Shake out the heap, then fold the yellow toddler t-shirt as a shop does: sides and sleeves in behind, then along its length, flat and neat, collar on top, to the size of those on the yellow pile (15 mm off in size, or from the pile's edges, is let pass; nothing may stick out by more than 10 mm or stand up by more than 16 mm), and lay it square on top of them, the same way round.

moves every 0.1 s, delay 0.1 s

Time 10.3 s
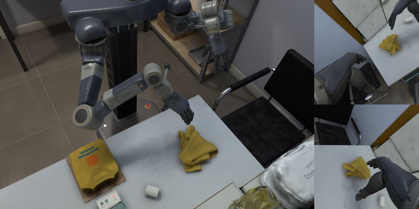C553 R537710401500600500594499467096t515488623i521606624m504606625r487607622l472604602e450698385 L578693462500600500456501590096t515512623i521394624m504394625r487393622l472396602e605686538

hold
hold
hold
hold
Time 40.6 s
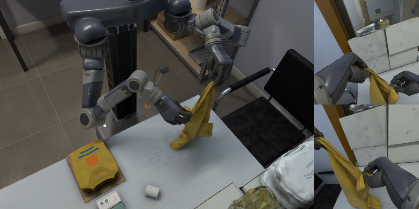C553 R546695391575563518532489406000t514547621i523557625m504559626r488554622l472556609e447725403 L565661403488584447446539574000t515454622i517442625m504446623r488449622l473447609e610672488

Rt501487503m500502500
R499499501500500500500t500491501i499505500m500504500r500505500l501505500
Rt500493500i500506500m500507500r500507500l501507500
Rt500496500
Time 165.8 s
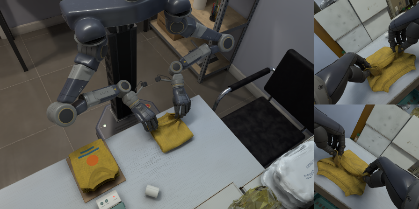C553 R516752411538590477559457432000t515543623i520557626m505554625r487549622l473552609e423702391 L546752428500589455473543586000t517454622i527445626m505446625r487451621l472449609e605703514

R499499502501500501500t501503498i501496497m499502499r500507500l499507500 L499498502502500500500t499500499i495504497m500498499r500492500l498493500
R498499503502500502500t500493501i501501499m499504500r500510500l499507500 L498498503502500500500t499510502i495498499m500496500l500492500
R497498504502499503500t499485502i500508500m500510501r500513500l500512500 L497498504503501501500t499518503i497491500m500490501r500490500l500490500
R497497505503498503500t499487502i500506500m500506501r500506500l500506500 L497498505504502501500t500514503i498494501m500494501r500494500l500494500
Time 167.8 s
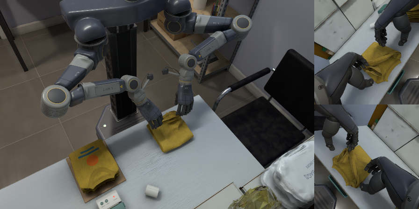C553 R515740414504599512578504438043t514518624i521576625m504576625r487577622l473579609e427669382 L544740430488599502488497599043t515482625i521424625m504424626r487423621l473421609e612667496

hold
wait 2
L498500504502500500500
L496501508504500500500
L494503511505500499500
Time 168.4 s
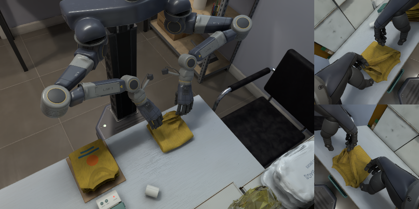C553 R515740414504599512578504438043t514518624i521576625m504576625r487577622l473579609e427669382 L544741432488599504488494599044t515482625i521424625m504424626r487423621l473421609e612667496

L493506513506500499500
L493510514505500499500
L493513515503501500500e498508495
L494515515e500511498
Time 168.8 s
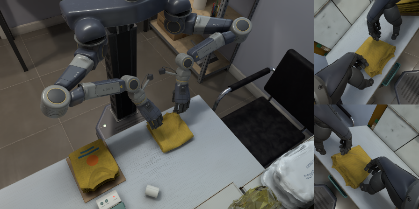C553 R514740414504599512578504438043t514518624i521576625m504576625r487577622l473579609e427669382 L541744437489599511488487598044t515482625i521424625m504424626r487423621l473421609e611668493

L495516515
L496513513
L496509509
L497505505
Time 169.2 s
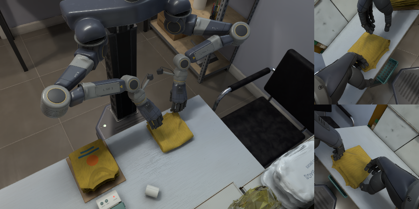C553 R515740414504599512578504438043t514518624i521576625m504576625r487577622l473579609e427669382 L539750443489599512488487598044t515482625i521424625m504424626r487423621l473421609e611674494

hold
L500500501
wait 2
Re495515502
Re489532505
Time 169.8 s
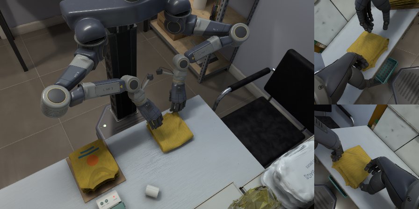C553 R515740414504599512578504438043t514518624i521576625m504576625r487577622l473579609e427669382 L539751444489599512489487598044t515482625i521424625m504424626r487423621l473421609e611675494

Re488539508
Re490539510
Re492539512
R500500501e493539514
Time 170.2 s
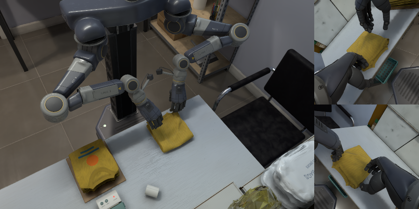C553 R514740414505599512578504438043t514518624i521576625m504576625r487577622l473579609e422685385 L539751444489599512489487598044t515482625i521424625m504424626r487423621l473421609e611675494

Re496539516
Re497537517
Re499536519
Re500536522
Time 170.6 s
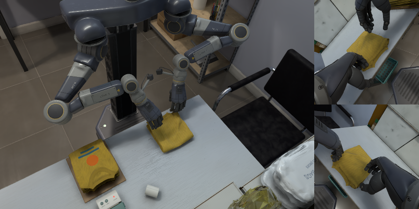C553 R515740414505599512578504438043t514518624i521576625m504576625r487577622l473579609e420702392 L539751444489599512488487598044t515482625i521424625m504424626r487423621l473421609e611675494

Re502535523
Re504530522
R500500500499498500500
R501500500499495500500
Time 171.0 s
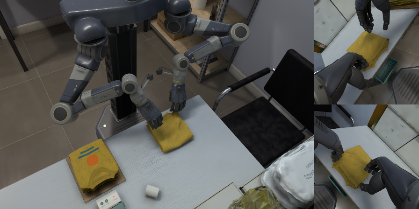C553 R515740414505599512578504438043t514518624i521576625m504576625r487577622l473579609e421717402 L539751444489599512489487598044t515482625i521424625m504424626r487423621l473421609e611675494

R502501500499494500500
R502501499499493499500
R502501499499492499500
R503501499499492500500
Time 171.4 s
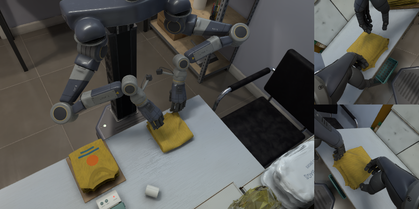C553 R515741413504599511584503445043t514518624i521576625m504576625r487577622l473579609e419716403 L539751444489599512489487598044t515482625i521424625m504424626r487423621l473421609e611675494

R503501499499492500500
R503501500499491500500
R504502499499490499500
R504502499498489499500
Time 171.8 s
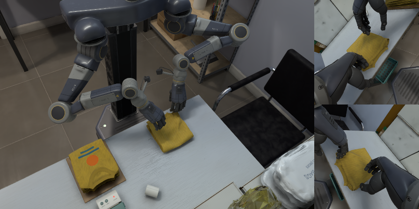C553 R517742412502599510590502457043t514518624i521576625m504576625r487577622l473579609e419714401 L539751444489599512489487598044t515482625i521424625m504424626r487423621l473421609e611675494

R504502500498488500500
R504502500499488500500
R504502499499488499500
R504502499498488499500
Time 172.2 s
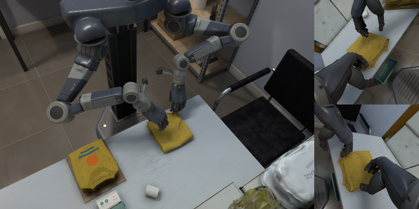C553 R519743412501600508596501473043t514518624i521576625m504576625r487577622l473579609e418711399 L539751444489599512489487598044t515482625i521424625m504424626r487423621l473421609e611675494

R505503499498488500500
R505503500498487500500
R505503500499487499500
R505502500499488499500
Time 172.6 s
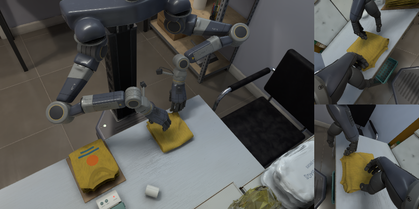C553 R521744411500600505600500493043t514518624i521576625m504576625r487577622l473579609e419708396 L539751444489599512489487598044t515482625i521424625m504424626r487423621l473421609e611675494

R506502500499488499500
R506502500499488499500
R506502500499488499500
R506502501499488499500
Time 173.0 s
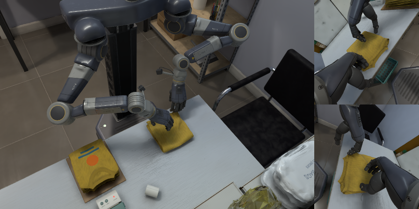C553 R524745411501600504599499512043t514518624i521576625m504576625r487577622l473579609e422706394 L539751444489599512489487598044t515482625i521424625m504424626r487423621l473421609e611675494

R505503501499489499500
R504503501499489499500e508495494
R504503501499490500500
R503504501499490500500
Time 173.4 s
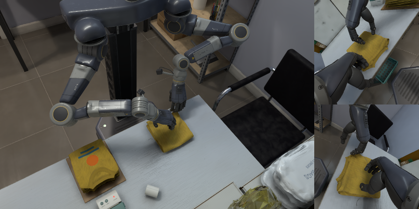C553 R527747411502600503596498529043t514518624i521576625m504576625r487577622l473579609e425704392 L539751444489599512488487598044t515482625i521424625m504424626r487423621l473421609e611675494

R503504501499491499500
R502505502499492499500
R501509502499495500500
R501513501499498500500
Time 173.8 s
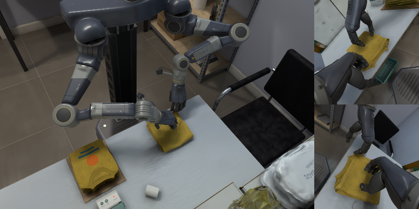C553 R528749411502600502591498542043t514518624i521576625m504576625r487577622l473579609e428704390 L539751444489599512489487598044t515482625i521424625m504424626r487423621l473421609e611675494

R501515502
R500515502
R499509501
hold
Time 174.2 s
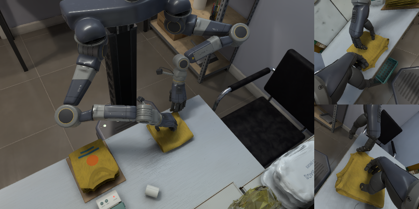C553 R529755411502600501590498544043t514518624i521576625m504576625r487577622l473579609e429707392 L539751444489599512489487598044t515482625i521424625m504424626r487423621l473421609e611675494

hold
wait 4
R500500500
R500501500
hold
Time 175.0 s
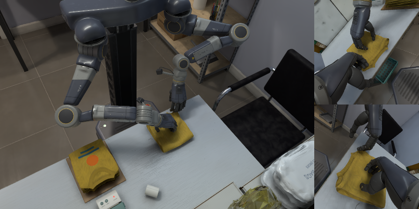C553 R529756411502600501590498544043t514518624i521576625m504576625r487577622l473579609e428708392 L539751444489599512489487598044t515482625i521424625m504424626r487423621l473421609e611675494

hold
hold
R499500501
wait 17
R500501501
R500502501
R500502500
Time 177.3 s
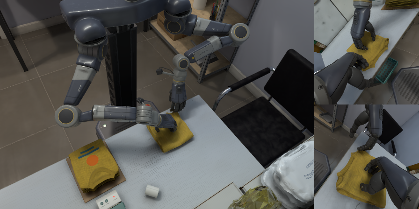C553 R529757411502600501590498544043t514518624i521576625m504576625r487577622l473579609e428708392 L539751444489599512489487598044t515482625i521424625m504424626r487423621l473421609e611675494

R499502500500499500500
Rt501499500
hold
hold
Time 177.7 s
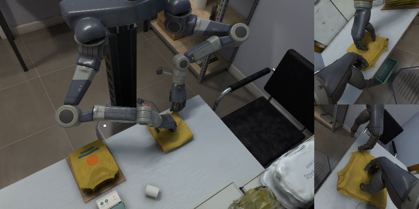C553 R529757411502600501589498545043t515518624i521576625m504576625r487577622l473579609e429708393 L539751444489599512489487598044t515482625i521424625m504424626r487423621l473421609e611675494

hold
hold
hold
R500501500
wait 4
Ri499500500
hold
Rt500499501
hold
hold
L499499502501501499500
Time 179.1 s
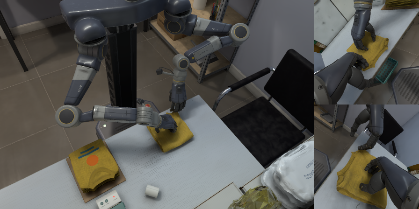C553 R529758411502600501589498545043t515518625i520576625m504576625r487577622l473579609e429708393 L539751444489599512489487598044t515482625i521424625m504424626r487423621l473421609e611675494

Rm500500501 L498499503501502499500t500502500i500499500m500499500r500499500l500499500
Ri501500501 L497499505502503500500
L497499506502503500500t500502500i500498500m500498500r500498500l500498500
Rt500498499 L497498508502503500500l500498500
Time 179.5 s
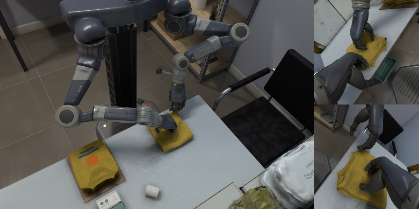C553 R529758411502600501589498545043t515518625i521576625m504576626r487577622l473579609e429708393 L538751445490598514491485598045t514484625i521423625m504423626r487422621l473421609e611674493

L497497510502503500500t501503500i500497500m500497500r500497500l500497500
L497496510501502500500
Ri500500499m500501499 L496496510500501500500t500503500i500497500m500498500r500497500l500498500
L496496510
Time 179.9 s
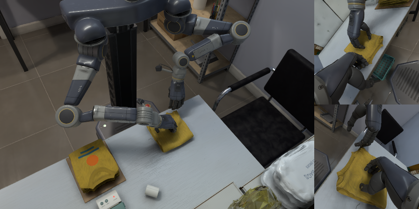C553 R529758411502600501589498545044t515517624i521576626m504576626r487577622l473579609e429708393 L537750449491598517495482598051t515486625i521420625m504420626r487420621l472418609e611672494

L497496509i500499500m500499500l500499500e499497500
hold
Rt500500501 L499499502
Ri499500500
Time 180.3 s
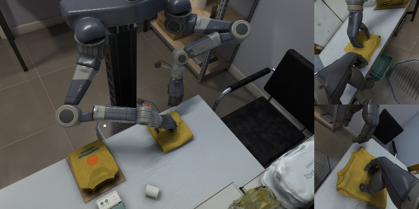C553 R529758411502600501589498545044t515517624i521576625m504576625r487577622l473579609e429708393 L536749452491598517495483598054t515488625i521419625m504419626r487418621l472416609e612671494

hold
Rm500500501
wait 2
R498500502 L501499501
R497501504500501500500 L502499502499500500500m500499500l500499500
R496501506t500499499i501500500 L502498503
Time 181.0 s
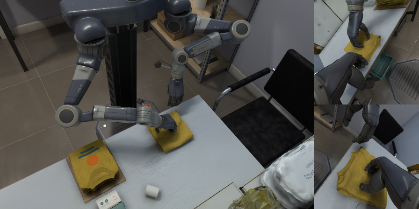C553 R528758411502600501589498545043t515517625i520576625m504576626r487577622l473579609e428708393 L537748452491598517495483598054t515488625i521419625m504419626r487418621l472416609e612671495

R496501507 L503497504499501500500t500501500i500499500r500499500
R496501507 L504497504498501500500
R495501508 L504497504t500502500i500498500m500499500r500499500l500499500
R494501509 L505496505498500500500i500499500
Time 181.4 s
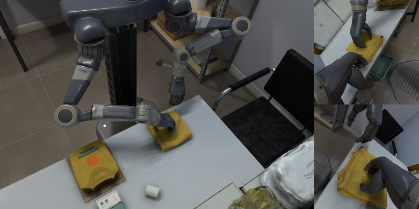C553 R527758413502600501590498544044t515517624i521576625m504576626r487577622l473579609e427709394 L538747453491598515496485599055t515488625i521418625m504418626r487417621l472415609e612670499

R494500509t500500501i500500501m500501500 L505496505i500499500m500498500r500499500l500499500
R494500510t501500501 L505496505498501501500m500499500
R494501510 L506496504498501501500t500501500i500499500m500499500r500498500l500499500
R495501510 L506496504498500500500
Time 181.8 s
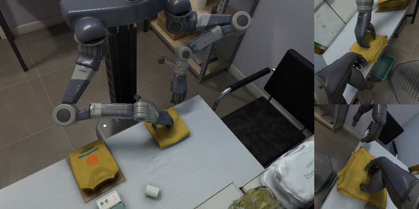C553 R525758417502600501590498544044t514517624i521576626m504576626r487577622l473579609e425709395 L541746455490599512497487599058t515490625i521417625m504416626r487416621l472414609e613667507

R495501510m500500499 L505497505498500500500t500501500i500499500m500499500
R494501509i500501499 L504497505498501500500i500499500
R494501509 L505496504498501500500t500501500i500499500m500499500l501499500
R495500508 L504496503i500499500
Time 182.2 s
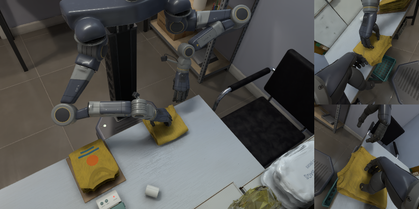C553 R523758420502600501590498544043t515518625i521576626m504576625r487577622l473579609e423710396 L543744457490599509498491600060t515490625i521416625m504416625r487415621l472413609e613664514

R496500507m500500501 L504497503499500500500t500501500i500499500m500499500r500499500l500499500
R497501507 L503498503498500500500
R497501506t501500500 L502498503
hold
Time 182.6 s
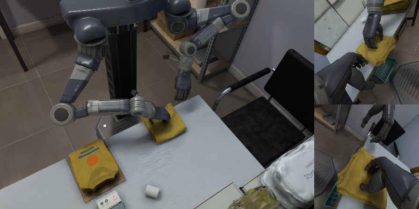C553 R521758423502600501590498544044t515517625i521577625m504576625r487577622l473579609e422711397 L545743458490599507498493600061t515491625i521415625m504415625r487414621l472412609e612661520

Ri499500500
hold
Ri500499501
Rt502499500
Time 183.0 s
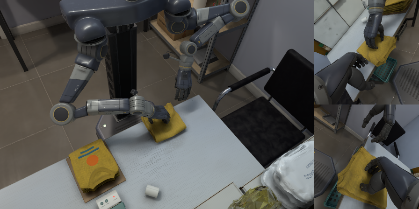C553 R521758424502600501590498544043t515518624i520577625m504576625r487577622l473579609e422711397 L545743458490599507498493600061t515491625i521415625m504415625r487414621l472412609e611660521

hold
hold
hold
hold
Ri500500499
Rt500499500m500501500
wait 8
Ri500500501
Rm501500501
Rt499500500
hold
hold
Rm500501500
R499496501i501500499e502496496
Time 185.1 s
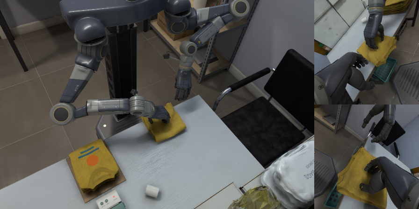C553 R521758424502600501590498544043t515517624i521576626m505576626r487577622l473579609e422711397 L545743458490599507498493600061t515491625i521415625m504415625r487414621l472412609e611660521

R499487501m499501499
R500481500500501501500t500499500i500501499
R500481500501503501500i500501500
R499484501501506500500t500498500i499502500m500501500r500502500l500502500
